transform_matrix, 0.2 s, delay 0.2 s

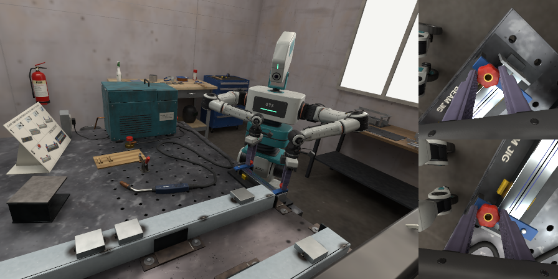R 326 -1 86, 0 0 -100, 99 -12 0, 37. L 452 231 88, -1 0 -100, 94 35 -1, 37. Base. Camera 1529 366 719, -81 -44 -39, -51 85 10
right matrix: 0.123 0.992 0.004 0.326 0.992 -0.123 0.001 -0.001 0.001 0.004 -1.000 0.086; gripper: 0.037
left matrix: -0.349 0.937 -0.007 0.452 0.937 0.349 0.002 0.231 0.004 -0.005 -1.000 0.088; gripper: 0.037
base: 0.000 0.000 0.000

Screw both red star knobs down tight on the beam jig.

right matrix: 0.834 0.552 0.007 0.326 0.552 -0.834 0.004 -0.001 0.008 0.000 -1.000 0.087; gripper: 0.022
left matrix: 0.492 0.870 -0.004 0.451 0.870 -0.492 -0.001 0.231 -0.003 -0.003 -1.000 0.089; gripper: 0.022
